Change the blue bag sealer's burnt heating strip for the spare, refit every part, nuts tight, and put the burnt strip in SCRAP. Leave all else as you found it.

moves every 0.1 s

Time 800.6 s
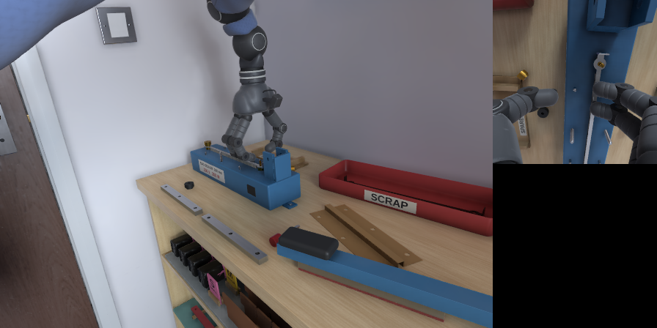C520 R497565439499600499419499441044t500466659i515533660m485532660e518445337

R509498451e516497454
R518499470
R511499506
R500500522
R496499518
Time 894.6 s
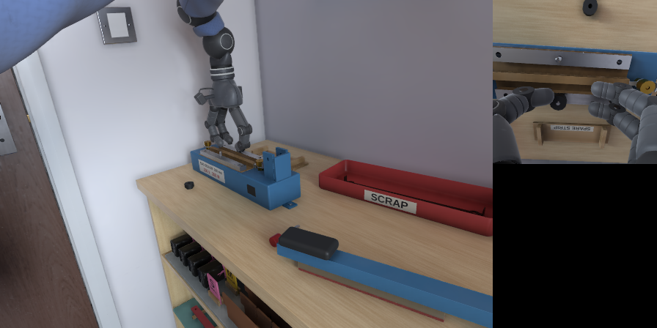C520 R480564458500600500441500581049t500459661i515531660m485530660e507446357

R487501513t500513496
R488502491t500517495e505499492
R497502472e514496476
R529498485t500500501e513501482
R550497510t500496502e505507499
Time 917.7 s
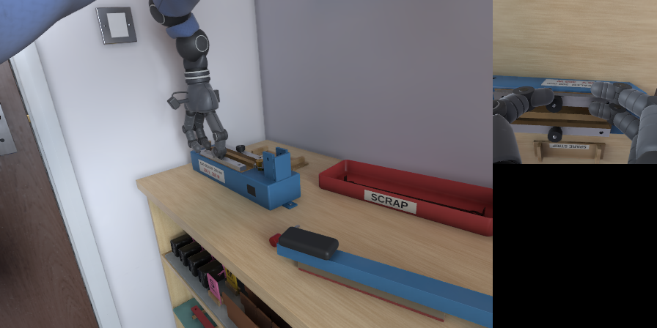C520 R466564450500600499442501581046t500462660i515530660m485531660e508444354

Rt500514496
Rt500510497
R501501501t500506499
R500500500t500502500
Rt500500501
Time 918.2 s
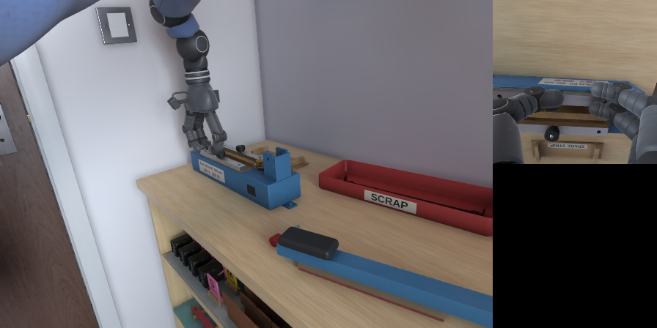C520 R467564451500600500441500581033t500474656i515530660m485531660e508444355

R498500502t500498501
R495500508t500496501
R492500505t500496502
R489500482t500496502e505498489
R499499468t500497501e513496475
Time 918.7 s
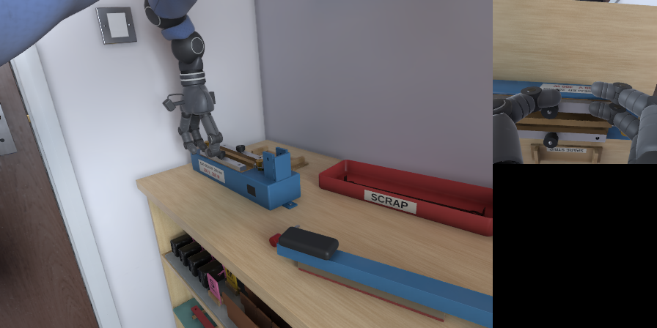C520 R464564447500600500441501581038t500470659i515530660m485531660e507443354

R532497488e513502481
R549499513e507507496
R522501517e500506507
R488500509e495502510
R477498501e495499507
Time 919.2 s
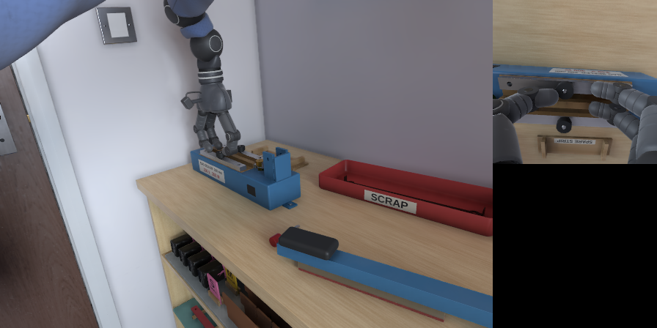C520 R473564450500600499441500581043t500465659i515530660m485531660e510444351

R480498498
R482500503
R483501510t500507498
R485501516t500510498
R488501511t500513497
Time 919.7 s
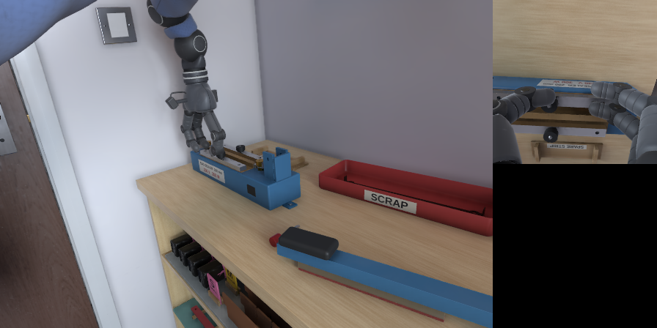C520 R465564452500600500442501581041t500466659i515530660m485531660e507444356

R491501486t500511497
R501500469t500502499e515498474
R532497487t500497501e513500480
R548498512e507505496
R521500517
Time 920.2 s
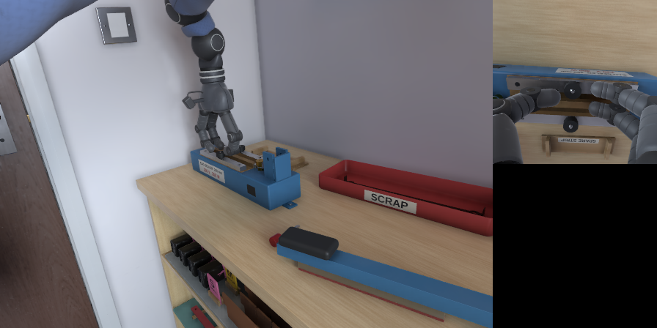C520 R477564449499600500441500581039t500469658i515530660m485531660e511444349

R488500509
R477498501
R480498498
R482500503
R483501510t500507498
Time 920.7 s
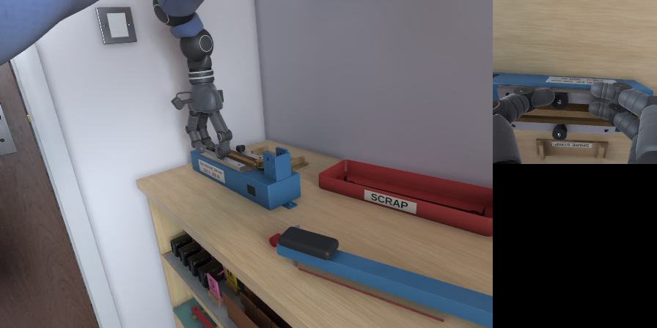C520 R469564449500600500441501581048t500460661i515530660m485531660e509444353

R485501516t500510497
R487501511t500514496e495502509
R489502488t500516495e506499489
R500502471t500507498e515499475
R533498488t500498501e515502479
